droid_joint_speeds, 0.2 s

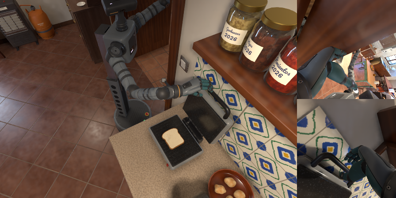R joints 62 41 -1 65 83 -62 -53, 630 -334 383, 74 25 -63, 48 46 75, 40, tips 15 19 125, 21 74 125, 4 75 125, -12 75 122, -27 77 109. L joints 110 48 -33 84 -53 90 -86, 314 108 629, -38 -91 -16, -89 32 31, 96, tips 15 12 123, 21 -106 124, 4 -106 125, -13 -107 122, -28 -104 102. Torso joints 817. Camera 550 -922 1071, -20 55 -81, 95 30 -3

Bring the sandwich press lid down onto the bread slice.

[0.18, -0.28, -0.14, -0.40, -0.05, 0.14, -0.29, 0.58, 0.000, 0.000, 0.000, 0.000, 0.000, 0.000, 0.000, 0.000, 0.000, 0.000, 0.000, 0.000, 0.000, 0.000, 0.000, 0.00, 0.00, 0.00, 0.01, 0.00, 0.00, 0.01, 0.00, 0.000, 0.000, 0.000, 0.000, 0.000, 0.000, 0.000, 0.000, 0.000, 0.000, 0.000, 0.000, 0.000, 0.000, 0.000, 0.000]
